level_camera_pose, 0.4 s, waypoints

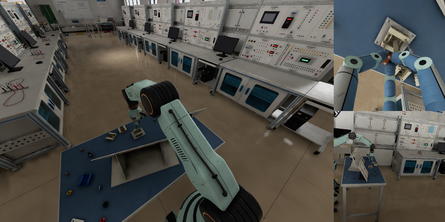R -217 618 551, 0 100 1, -83 0 -56, 6, tips 0 -13 147, 8 6 145, -8 6 145. Base. Camera 748, 0 68 74, 100 0 0
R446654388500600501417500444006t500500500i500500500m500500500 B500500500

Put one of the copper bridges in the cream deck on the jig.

R446663388500600501416500445000t500504498i499496499m502497499
